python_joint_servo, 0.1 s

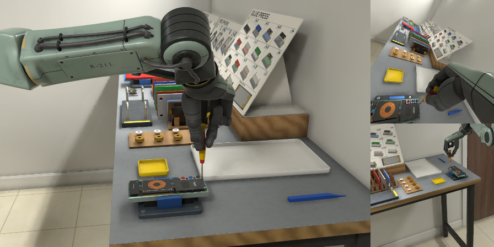R joints 36 26 72 41 -84 -69, 633 -216 134, 6 9 -99, 82 57 10, 1, tips 21 45 148, 31 67 151, 8 62 149, -14 51 69. Torso joints 824. Base. Camera 245 -787 425, 49 80 -35, 85 -52 0
arm.servo_j([0.621, 0.448, 1.262, 0.709, -1.473, -1.200])
arm.gripper.move(0.001)
arm.move_thumb(0.021, 0.045, 0.148)
arm.move_index(0.031, 0.067, 0.151)
arm.move_middle(0.008, 0.062, 0.149)
arm.move_ring(-0.014, 0.051, 0.069)
torso.move(0.824)
base.move(0.000, 0.000, 0.000)

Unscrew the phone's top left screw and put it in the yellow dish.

arm.servo_j([0.623, 0.569, 1.058, 0.743, -1.587, -1.440])
arm.gripper.move(0.000)
arm.move_thumb(0.022, 0.050, 0.147)
arm.move_index(0.029, 0.060, 0.148)
arm.move_middle(0.008, 0.063, 0.150)
